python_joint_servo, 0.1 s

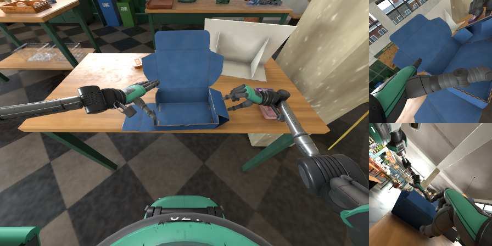R joints 41 29 -13 56 126 -97 -98, 523 -188 873, 4 85 -53, -7 53 85, 48, tips 15 4 125, 15 90 126, 6 44 75, -10 40 67, -21 39 60. L joints 94 70 -106 121 34 -30 55, 522 161 870, 26 -14 -95, -84 46 -30, 96, tips 119 6 45, 22 -150 88, 4 -158 97, -22 -143 99, -40 -121 88. Torso joints 223. Base. Head 0 46. Camera 143 0 1263, 58 0 -81, 0 -100 0
right.servo_j([0.710, 0.506, -0.227, 0.972, 2.198, -1.697, -1.711])
right.gripper.move(0.048)
right.move_thumb(0.015, 0.004, 0.125)
right.move_index(0.015, 0.090, 0.126)
right.move_middle(0.006, 0.044, 0.075)
right.move_ring(-0.010, 0.040, 0.067)
right.move_little(-0.021, 0.039, 0.060)
left.servo_j([1.646, 1.213, -1.848, 2.114, 0.597, -0.517, 0.961])
left.gripper.move(0.096)
left.move_thumb(0.119, 0.006, 0.045)
left.move_index(0.022, -0.150, 0.088)
left.move_middle(0.004, -0.158, 0.097)
left.move_ring(-0.022, -0.143, 0.099)
left.move_little(-0.040, -0.121, 0.088)
torso.move(0.223)
base.move(0.000, 0.000, 0.000)
head.move(-0.001, 0.801)

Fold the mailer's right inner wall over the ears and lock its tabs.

right.servo_j([0.711, 0.507, -0.228, 0.974, 2.197, -1.696, -1.709])
right.gripper.move(0.047)
right.move_index(0.015, 0.089, 0.126)
right.move_middle(0.006, 0.043, 0.075)
left.servo_j([1.631, 1.207, -1.846, 2.110, 0.575, -0.514, 0.977])
left.move_index(0.022, -0.150, 0.087)
left.move_ring(-0.023, -0.143, 0.098)
